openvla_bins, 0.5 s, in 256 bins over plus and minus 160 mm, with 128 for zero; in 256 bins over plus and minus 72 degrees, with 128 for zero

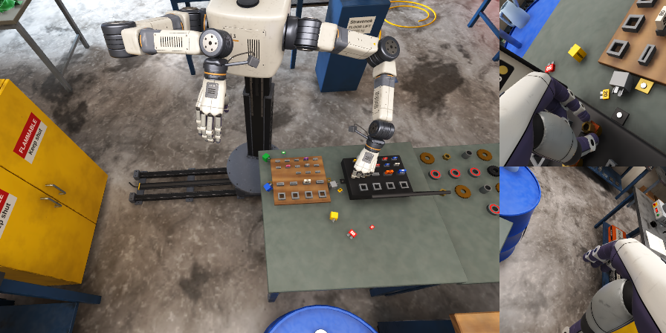R -86 -128 819, 4 50 86, -22 85 -48, 96, tips 15 -12 123, 21 106 124, 4 106 125, -13 107 122, -28 104 102. L 461 30 1193, 4 49 87, 46 -78 42, 7, tips 16 -30 124, 17 -62 126, 7 -43 64, -9 -41 58, -22 -40 53. Base. Camera 2019, -4 -50 -86

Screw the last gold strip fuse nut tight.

128 128 128 128 128 128 255 128 128 128 128 128 128 128 128 128 128 128 128 128 128 128 128 127 126 125 94 69 24 127 128 128 127 127 128 128 128 134 128 129 133 127 129 133 128 128 128
